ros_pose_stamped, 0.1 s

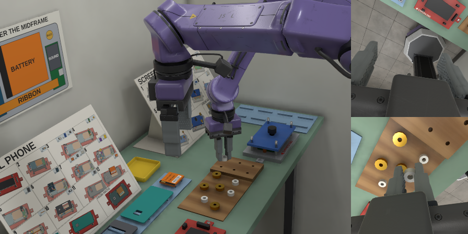R 496 -158 100, 1 0 -100, -89 -45 -1, 18. L 518 277 394, 0 0 -100, 0 -100 0, 94. Base. Camera 328 1031 803, 22 -88 -43, -97 -21 -7
right_pose: {position: {x: 0.4957, y: -0.1585, z: 0.0997}, orientation: {x: -0.850, y: 0.526, z: -0.005, w: 0.005}}
right_gripper: {position: 0.0179}
left_pose: {position: {x: 0.5178, y: 0.2768, z: 0.3941}, orientation: {x: 1.000, y: 0.000, z: 0.000, w: 0.000}}
left_gripper: {position: 0.0940}
base: {forward: 0.0000, left: 0.0000, turn_left: 0.000}

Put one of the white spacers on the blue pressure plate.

right_pose: {position: {x: 0.4449, y: -0.2136, z: 0.0996}, orientation: {x: -0.850, y: 0.526, z: -0.003, w: 0.003}}
right_gripper: {position: 0.0001}
left_pose: {position: {x: 0.5177, y: 0.2769, z: 0.3943}, orientation: {x: 1.000, y: 0.000, z: 0.001, w: 0.000}}
